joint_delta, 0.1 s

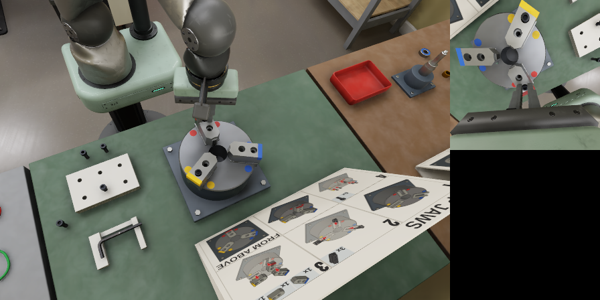R joints -28 5 -7 116 1 60 46, 409 146 134, 0 0 -100, -43 -90 0, 11. Torso joints 430. Base. Camera 692 3 618, -36 27 -89, 45 89 9

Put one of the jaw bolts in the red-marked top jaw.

R500501500501500498500515 B500500500
